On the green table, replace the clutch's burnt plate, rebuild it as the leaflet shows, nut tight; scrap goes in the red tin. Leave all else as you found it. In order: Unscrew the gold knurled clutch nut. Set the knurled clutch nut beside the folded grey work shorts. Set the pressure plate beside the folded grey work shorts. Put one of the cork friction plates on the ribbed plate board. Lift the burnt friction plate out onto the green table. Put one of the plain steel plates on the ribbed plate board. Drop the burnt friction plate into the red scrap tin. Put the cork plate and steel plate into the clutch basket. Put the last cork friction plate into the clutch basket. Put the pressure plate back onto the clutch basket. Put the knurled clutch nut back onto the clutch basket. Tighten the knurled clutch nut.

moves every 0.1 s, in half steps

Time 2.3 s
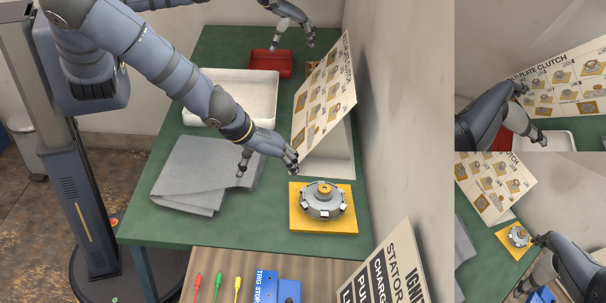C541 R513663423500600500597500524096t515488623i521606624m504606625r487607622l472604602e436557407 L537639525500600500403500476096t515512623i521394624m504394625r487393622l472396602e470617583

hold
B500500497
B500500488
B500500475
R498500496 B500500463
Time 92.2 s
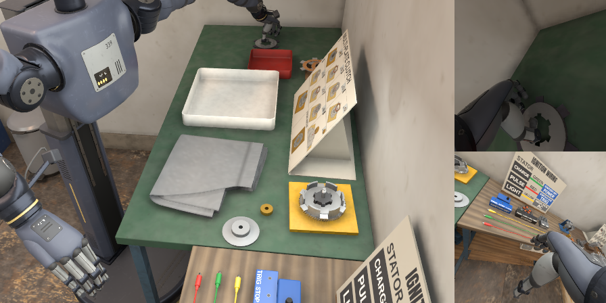C541 R424663359500600500588500452096t515488623i521606624m504606625r487607622l472604602e356557399 L536713686500600500433499426029t516483607i516423607m506456574r490460566l479461560e471626619

L500504500
hold
Lt500498500i500502501
Lt500495500i500505501
L500500500i500505500
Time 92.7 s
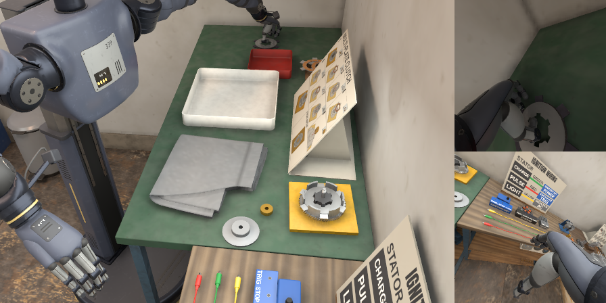C541 R424663359500600500588500452096t515488623i521606624m504606625r487607622l472604602e356557399 L535714686500600500433500426026t516481607i516425608m506456574r490460566l479461560e471626618

Lt501496500i501505500
Li501505500
Lt500498500i500505500
Li501505500
Lt500502500i501505500
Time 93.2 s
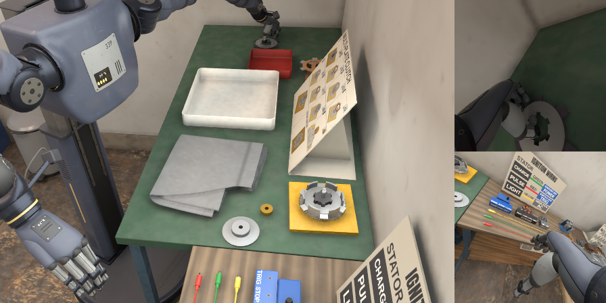C541 R424663359500600500588500452096t515488623i521606624m504606625r487607622l472604602e356557399 L535714686500600500433500426017t517477607i517433608m506456574r490460566l479461560e471626618

Li501505500
Li500505500
Li500505500
Li500505500
Li501505500
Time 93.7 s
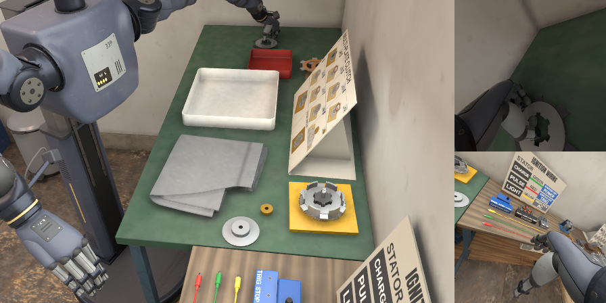C541 R424663359500600500588500452096t515488623i521606624m504606625r487607622l472604602e356557399 L535714686500600500433500426016t517479607i518441608m506456574r490460566l479461560e471626618

Li501505500
Lt500497499i501502498
Lt500494498i500503497m500500498r500500498l500500498
Lm500500497r500500497
L500498500t500496499i501505498m500500497r500500497l500500497
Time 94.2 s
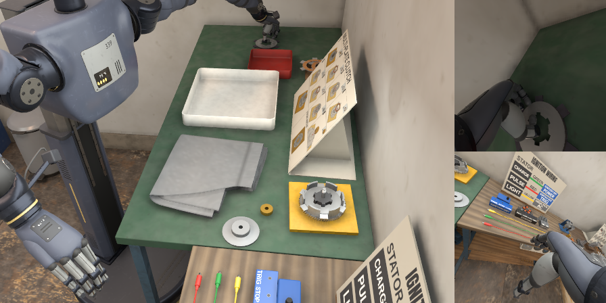C541 R424663359500600500588500452096t515488623i521606624m504606625r487607622l472604602e356557399 L535714686500600500433500426013t517477607i518440608m506456572r490460564l479461558e471626618

L500494500m500500497r500499498
L500490500m500500497r500499498l500499498
L500488500
L498486499
L497486500
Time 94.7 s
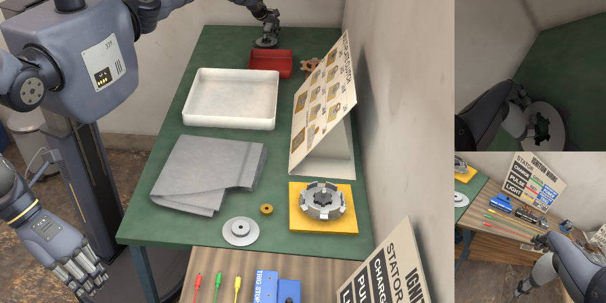C541 R424663359500600500588500452096t515488623i521606624m504606625r487607622l472604602e356557399 L535711686500600500433500426013t517477608i519441609m506456569r490459561l478460556e469625620

L500490500
hold
hold
hold
L498490499
L498480499
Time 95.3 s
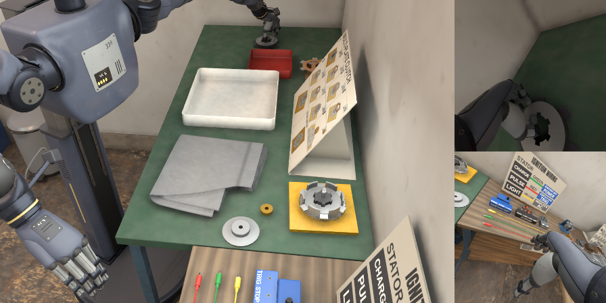C541 R424663359500600500588500452096t515488623i521606624m504606625r487607622l472604602e356557399 L536710686499600500433500426013t517477608i519441609m506456568r490459561l478460556e467624621

L500466497
L506458489
L517454475
L529462457
L543474437500498500500
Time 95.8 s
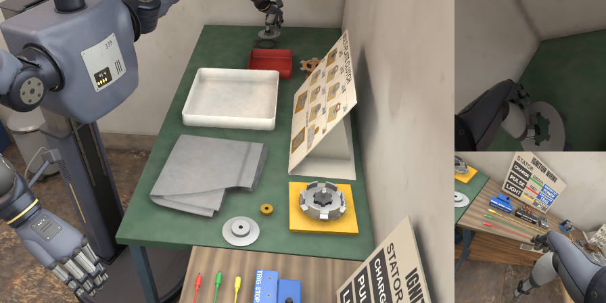C541 R424663359500600500588500452096t515488623i521606624m504606625r487607622l472604602e356557399 L539700681500600500433500425013t517477608i519441609m506456568r490459561l478460556e461619624

L554484423500496500500
L561494413500496500500
L565500409
L566502404500496500500
L566500404
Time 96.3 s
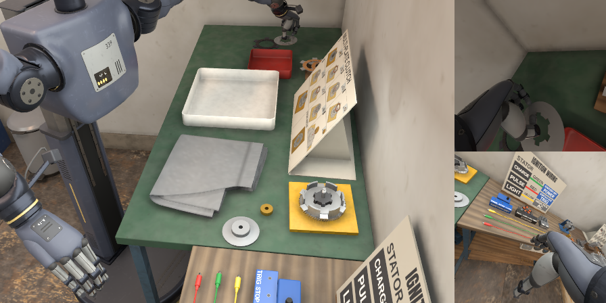C541 R424663359500600500588500452096t515488623i521606624m504606625r487607622l472604602e356557399 L555698658500600500436500423013t517477608i519441609m506456568r490459561l478460556e466620621

L565500406500496500500
L563500407
L561500413499496502500
L556500419
L547500430500498500500
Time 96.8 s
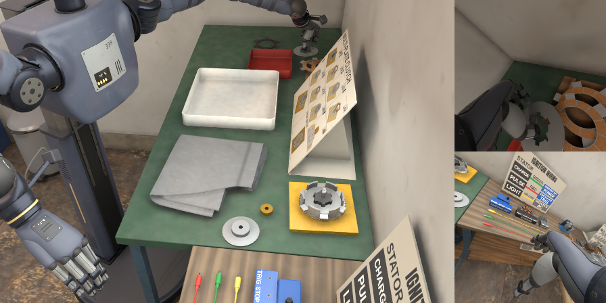C541 R424663359500600500588500452096t515488623i521606624m504606625r487607622l472604602e356557399 L572698634499600500438499421013t517477608i519441609m506456568r490459561l478460556e479626613

L538500446
L525500461
L516500474500498500500
L508500486
hold
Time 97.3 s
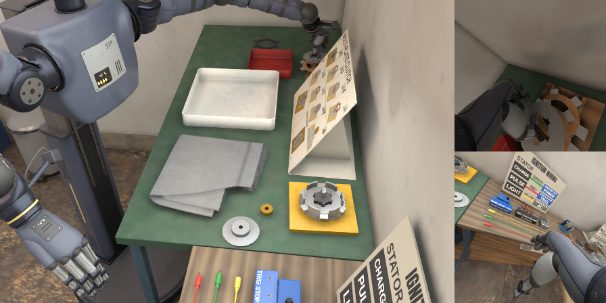C541 R424663359500600500588500452096t515488623i521606624m504606625r487607622l472604602e356557399 L579699625499600500440500420013t517477608i519441609m506456568r490459561l478460556e486628607

hold
hold
L500500500502500501500
L500504500505500504500
L501516498506500505500
L500526500506500505500
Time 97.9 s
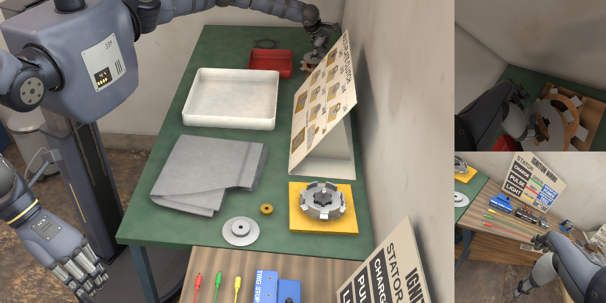C541 R424663359500600500588500452096t515488623i521606624m504606625r487607622l472604602e356557399 L579700625497600503440501420013t517477608i519441609m506456568r490459561l478460556e487629605

L499530502
L500528500
L500522500
L498518499i500504498r500500499
Lt500499499i500501499r500500499
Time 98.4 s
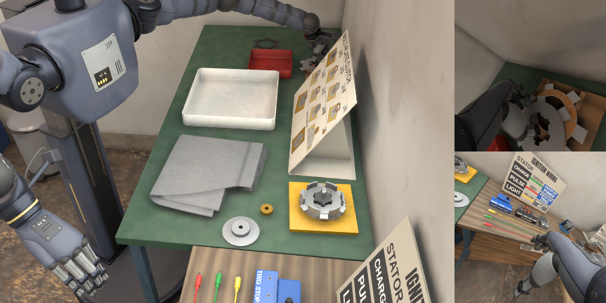C541 R424663359500600500588500452096t515488623i521606624m504606625r487607622l472604602e356557399 L579707625496600504440501420013t517477608i519441609m506456568r490459561l478460556e489632603

Lt500501500i500499500r500500501
L500500500t500503500i500498500r500500501
Lt500504500i500496500
Lt499505500i499493500m500500501
Lt498509503i498485499m500500503r500500502l500500502
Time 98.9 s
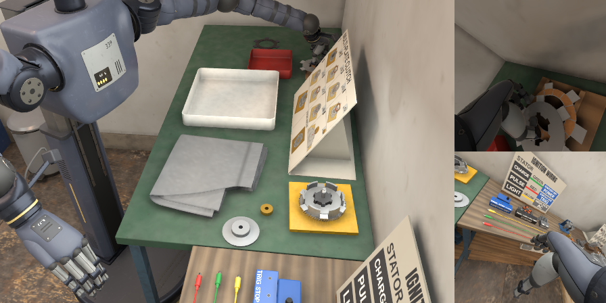C541 R424663359500600500588500452096t515488623i521606624m504606625r487607622l472604602e356557399 L579708625496600504440501420020t517481608i518436608m506456569r490459562l478460556e489633602

Lt499505500m500500504
Lt500500498m500500504r500500502
Lt500496497r500500502l500500501
L500498500
L500490500m500500501r500500502
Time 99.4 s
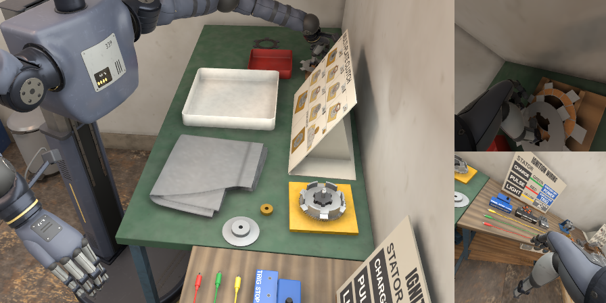C541 R424663359500600500588500452096t515488623i521606624m504606625r487607622l472604602e356557399 L579708625496600504440501420028t516483606i516423608m506456574r490459565l478460558e489633602

L500482500l500501501
L500472500
L500466500
L500468500l501500501
L498476503t501496500i500504500
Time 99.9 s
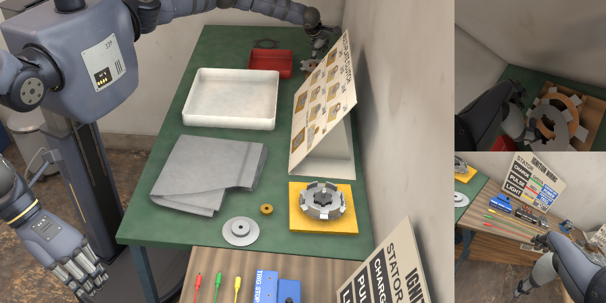C541 R424663359500600500588500452096t515488623i521606624m504606625r487607622l472604602e356557399 L579701625496600504440501420027t516482606i516423608m506456574r490459566l478461559e488630605

L493486509t501495500i500505500
L485494519i501505500
L473498537i500504500
L463500553498500499500t500499500i500503500
L453500570t500499500
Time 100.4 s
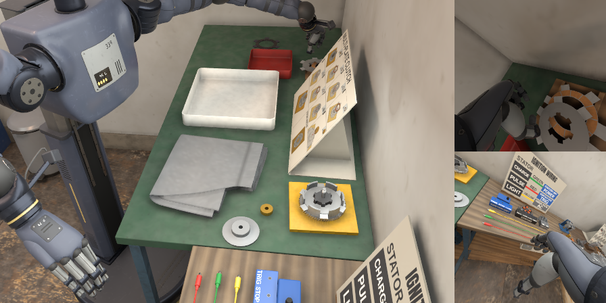C541 R424663359500600500588500452096t515488623i521606624m504606625r487607622l472604602e356557399 L574699632496600504440501420019t517477606i517430608m506456574r490459566l479461560e482628610

L445498579498500499500t500501500
L439498584497500498500t500498499i501504499m500500499r500500499l500500499
L437498586t500499500i500501500m499500500r500501500l500501500
L439498587498498499500t500496499i500503499m500500498r500500498l500500499
L439498587497498500500t500500501i499498501m500500501r500500501l500500501
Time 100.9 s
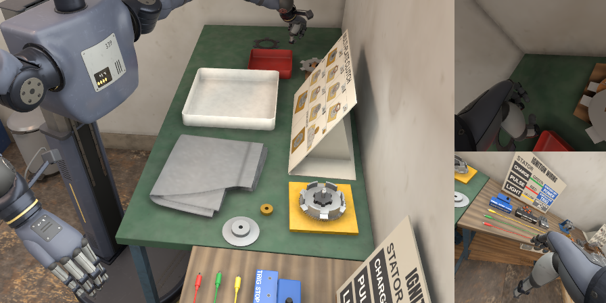C541 R424663359500600500588500452096t515488623i521606624m504606625r487607622l472604602e356557399 L558699654498600502440501420015t517475606i517433607m506456573r490460566l479461559e470621620

L438498588498500499500m500500501r500500501
L439498587498500499500e464486520
L439500587498500499500i500499500
L443504582497500498500
L450514570
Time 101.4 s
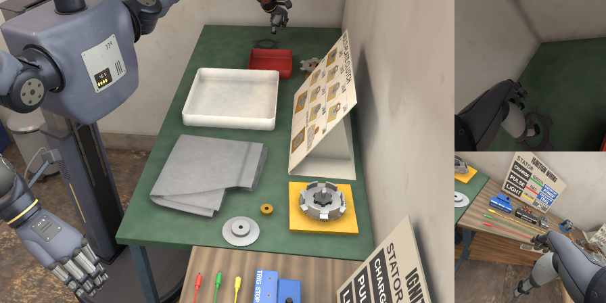C541 R423663359500600500588500452096t515488623i521606624m504606625r487607622l472604602e356557399 L541699677499600500440500420017t517475607i517431608m506457574r490460566l479461560e462618624

L462522554
L477524533500498500500
L489522517
L496516505
hold
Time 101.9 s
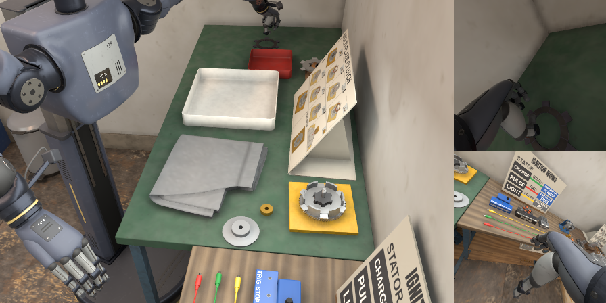C541 R424663359500600500588500452096t515488623i521606624m504606625r487607622l472604602e356557399 L535704685500600500441500419017t517476607i517431608m506457574r490460566l479461560e464620623

hold
hold
L498508499
L497518500
L498530503
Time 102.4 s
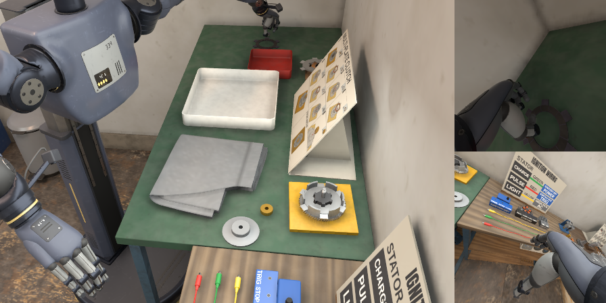C541 R424663359500600500588500452096t515488623i521606624m504606625r487607622l472604602e356557399 L535707685500600500441500419017t517476607i517431608m506457574r490460566l479461560e464621622

L499536502
L499532502
L500524500
L500518500
L499514502
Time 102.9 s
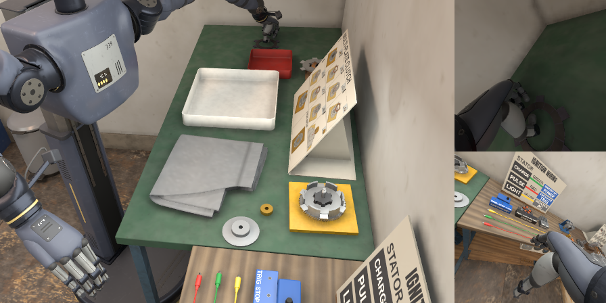C541 R424663359500600500588500452096t515488623i521606624m504606625r487607622l472604602e356557399 L535714686500600500441500419017t517476607i517431608m506457574r490460566l479461560e469625620

L500510500
hold
hold
Lt501495499i500504500
Lt501495500
Li501505501
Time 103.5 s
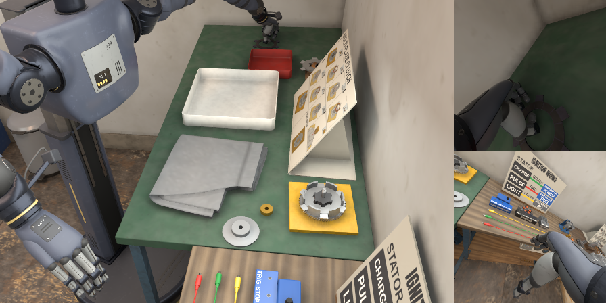C541 R424663359500600500588500452096t515488623i521606624m504606625r487607622l472604602e356557399 L535715686500600500441500419012t517472606i517434607m506457574r490460566l479461560e470626619

Lt500498500i500504501
Li500505501
Lt500498500i500505500
Lt500497500i501505500
Lt500497500i501505500
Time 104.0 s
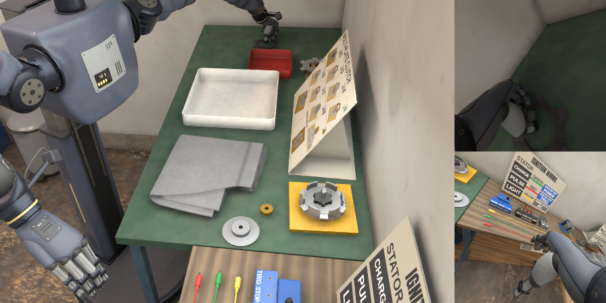C541 R424663359500600500588500452096t515488623i521606624m504606625r487607622l472604602e356557399 L535715686500600500441500419005t517469607i518440608m506457574r490460566l479461560e470626619

Lt500497500i500505500
Lt500497500i499500500
Lt500499499i500502499m500500499r500500499l500500499
Lt501498498i501504498m500500497r500500497l500500498
L500502500l501500497
L500496500t501497498i501505498m500500497r500500497
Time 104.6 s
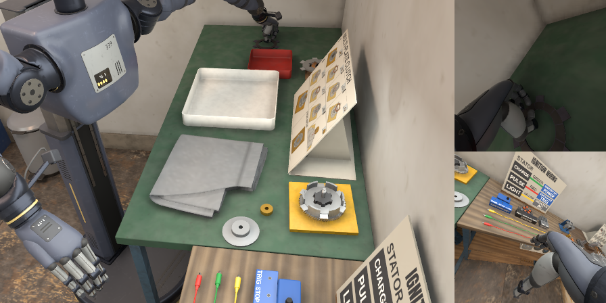C541 R424663359500600500588500452096t515488623i521606624m504606625r487607622l472604602e356557399 L535715686500600500441500419003t518467606i519442608m506457571r490460564l479461558e470626619

L500488500t500496498m500500497r500500497l500500498
L500482500t500495497i501506497m500500497l500500498
L498476499t500494497i501507497m500500497r500500497l500500498
L500468497
L499458502t500493496i501508496m500500497r500499498l500499498
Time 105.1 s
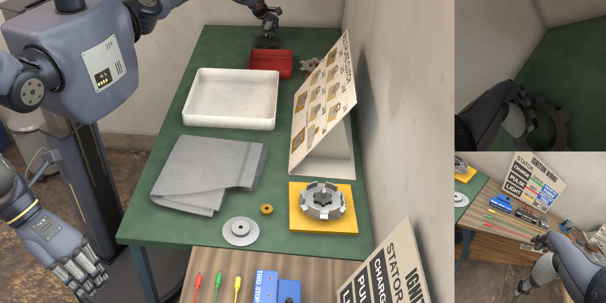C541 R424663359500600500588500452096t515488623i521606624m504606625r487607622l472604602e356557399 L535708685499600500441500419003t518467607i519442608m506456567r491460560l479461555e466622621

L500458500
L500464500t500492496m500499497r499499498l501499498
L500480500
Lm500499498r500499498l500499498
hold
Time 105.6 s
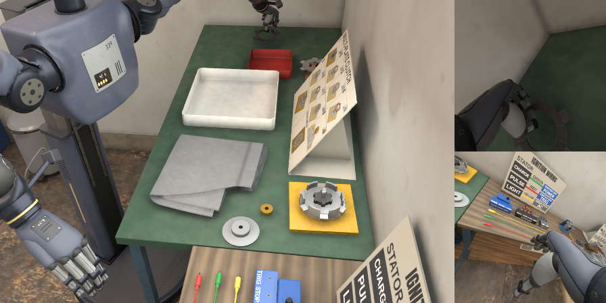C541 R424663359500600500588500452096t515488623i521606624m504606625r487607622l472604602e356557399 L535702686500600500441500419003t518467607i518443608m506455563r490458557l479459552e462619623

hold
L498488499t500491495r499499499
L500474497
L499464489
L499460479
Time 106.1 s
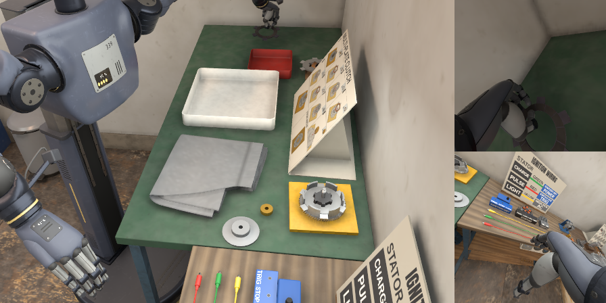C541 R424663359500600500588500452096t515488623i521606624m504606625r487607622l472604602e356557399 L535697684500600500441500419003t517467607i518443608m506455563r490457556l478459551e460616624

L499464453
L500474429
L504486408e464468507
L502494397498502499500
L503500393
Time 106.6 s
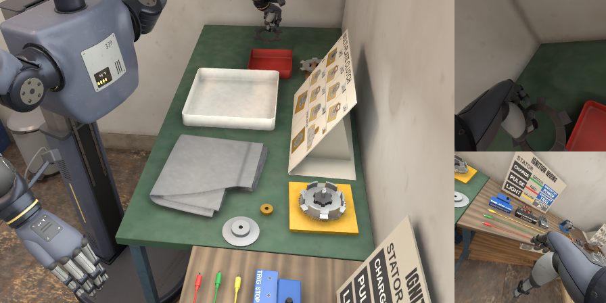C541 R424663359500600500588500452096t515488623i521606624m504606625r487607622l472604602e356557399 L535692662500600500440501420003t517467607i518443608m506455563r490457556l478459551e451608627

L502504394499502502500
L502504394
L501502399
L501502412
L502502427
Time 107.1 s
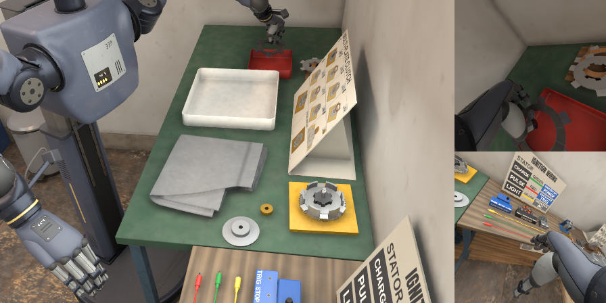C541 R424663359500600500588500452096t515488623i521606624m504606625r487607622l472604602e356557399 L536693637500600500440500420003t517467607i518443608m506455563r490457556l478459551e450606627

L501502447
L500502464
L501500483
hold
hold
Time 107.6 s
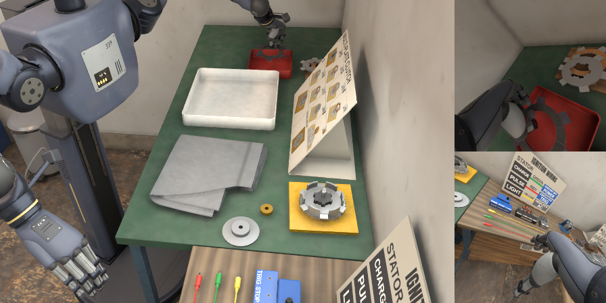C541 R424663359500600500588500452096t515488623i521606624m504606625r487607622l472604602e356557399 L536693630500600500440500420003t517467607i518443608m506455563r490457556l478459551e451607626

L500512500
L501526498
L501542498
L502552501
L500558503
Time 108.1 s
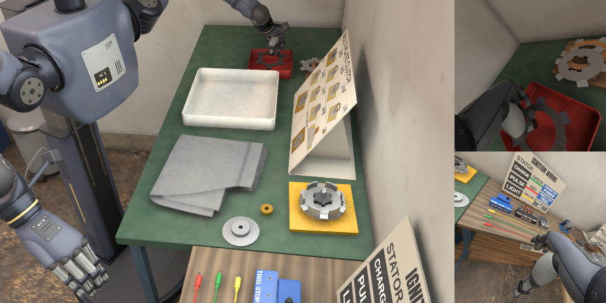C541 R424663359500600500588500452096t515488623i521606624m504606625r487607622l472604602e356557399 L537703630499600500440499420003t517467607i518443608m506455563r490457556l478459551e455609626

L500554500
L500544500
L500532500
L500524500
L498520499t501493496i501506497
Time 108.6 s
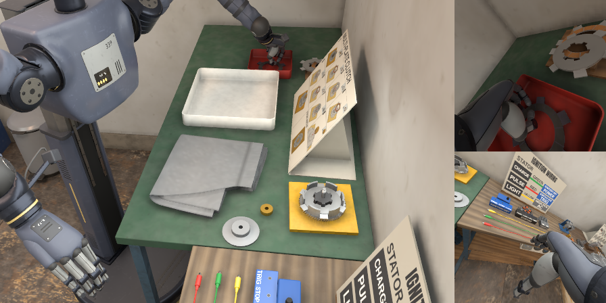C541 R424663359500600500588500452096t515488623i521606624m504606625r487607622l472604602e356557399 L537713630499600500440499420003t517467607i518442608m506455563r490457556l478459551e460613624

L500512500t500498499i500502499
Lt500501500i500500499
Lt500503500i500498499
Lt500504501i500497500
Lt500505500i499495500
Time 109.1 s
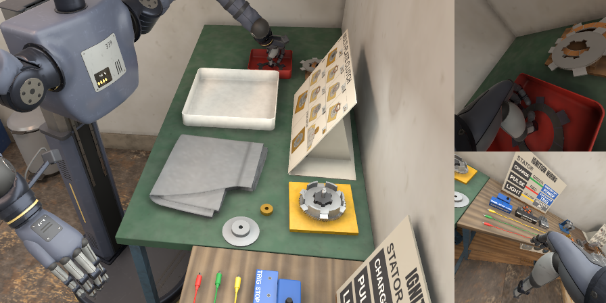C541 R424663359500600500588500452096t515488623i521606624m504606625r487607622l472604602e356557399 L537714630500600500440500420007t517470607i518440608m506455563r490457556l478459551e461614624

Lt500508501i499489500m500501505r500501502l500501502
Li498489500m500500506r500502506l500502505
Lt500502500i499494500m500500506r500500505l500501504
Lt500499499i500499500m500500506r500500503
L500500500m500501506r500501505l501501504
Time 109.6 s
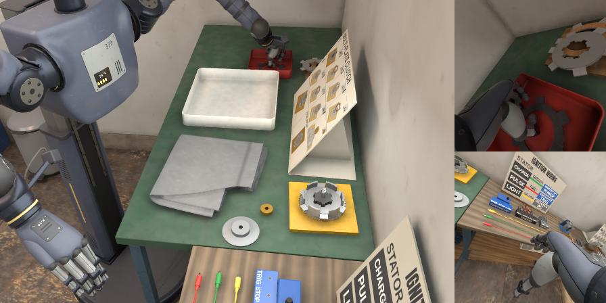C541 R424663359500600500588500452096t515488623i521606624m504606625r487607622l472604602e356557399 L537713630500600500440500420017t517475607i517430607m506456572r490459562l478460556e461614624

L500494500t501496498i501504499m500501502r500501503l501501503
L500484500t501493498i501507498m500500497r500500499l501500499
L500474500t501493498i501507498m500500497
L500470500t499503501i499498501m500500502r500500502l500500502
L498474499t499506502m500500502r500501503l500501502
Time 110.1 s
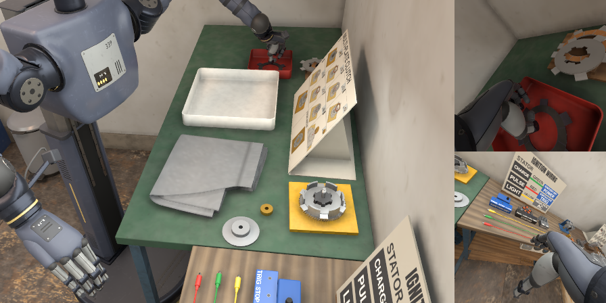C541 R424663359500600500588500452096t515488623i521606624m504606625r487607622l472604602e356557399 L537708630500600500440500420011t517471605i518434607m506457572r490460564l479461558e459612625

L500478500m500500502r500500502l500500502
L500476500m500500501r500500501l500500501e482496506
L500468500
L504458498m500500501
L511452496500496500500
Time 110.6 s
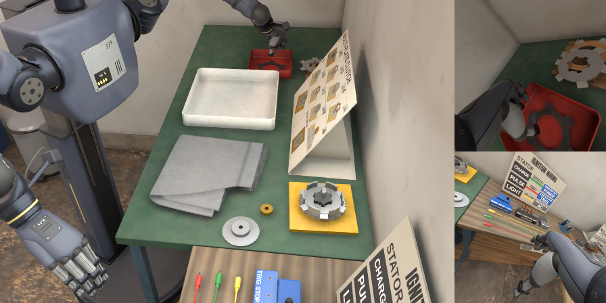C541 R424663359500600500588500452096t515488623i521606624m504606625r487607622l472604602e356557399 L537699630500600500440500420016t517475607i517432608m506457574r490460566l478461560e455610626

L530456488500488500500l501500500
L552468480500478500500
L576482471500470500500
L591492465500464500500
L594500462500462500500
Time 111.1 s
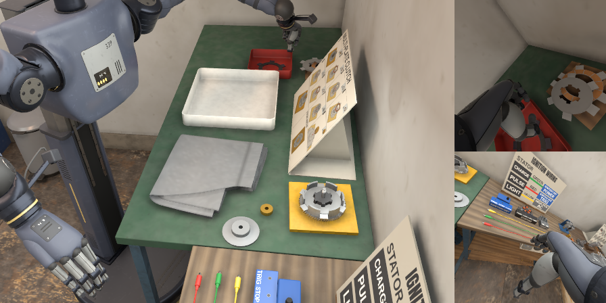C541 R424663359500600500588500452096t515488623i521606624m504606625r487607622l472604602e356557399 L555693623500600499462499408016t517475607i517432608m506457574r490460566l479461560e467619621

L591502462502462501500
L580506467502466501500
L568510472501472498500
L546516480501482498500
L527518488501490498500
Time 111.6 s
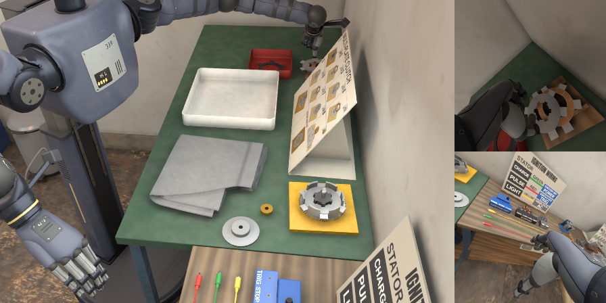C541 R424663359500600500588500452096t515488623i521606624m504606625r487607622l472604602e356557399 L573696616499600499486499401016t517475607i517432608m506457574r490460566l479461560e489632602

L511512496501494498500
hold
hold
hold
Li500499500
Lt500504505i499492504m500499505r500500501
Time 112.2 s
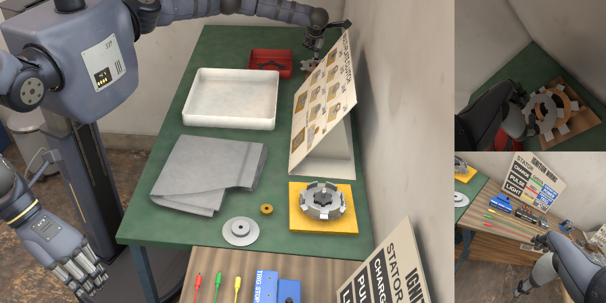C541 R424663359500600500588500452096t515488623i521606624m504606625r487607622l472604602e356557399 L573697616500600500488500401016t517475607i517431608m506457574r490460566l479461560e491634600

Lt501520514i499473508m499490521r500501512l500501504
Lt500540512i501459505m497456539r498477541l499494529
Lt497550498i503457498m499423529r495435545l494461545
Lt497538488i504472493m499426508r497412520l490420522
Lt498521486i503483493r500435496l491425495
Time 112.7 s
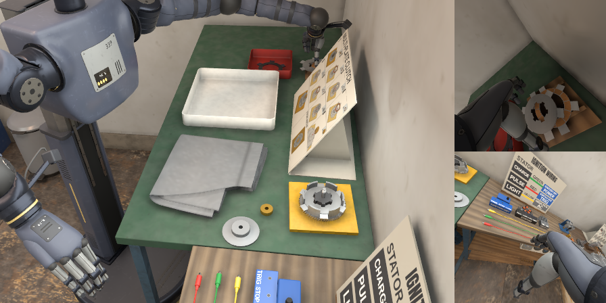C541 R424663359500600500588500452096t515488623i521606624m504606625r487607622l472604602e356557399 L573697616500600500487500401096t515528614i519379612m504385615r486399616l473420606e491634600

Lt500508492i502491495l496456478
Lr501492495l500487488
Lt500497503i501502503m500504504r500503504l503501501
L502504501503500502500t500496504i500504504r500504504
L504512501505500507500t500496504i500504504m500505504r500505504
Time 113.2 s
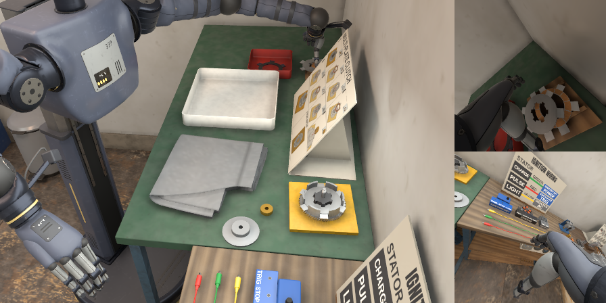C541 R424663359500600500588500452096t515488623i521606624m504606625r487607622l472604602e356557399 L573697616499600500487500401096t515533609i521373610m504373612r487373609l471379589e491634599

L506524499505502507500t500496504i500504504m500504503r500503502
L504534498503502505500t500499500i500501500m500501500
L501536498502500504500t500496502i500503502m500501501
L500532500t500499500m500499500
L500526500t500499501i500503503m500501501e506504489
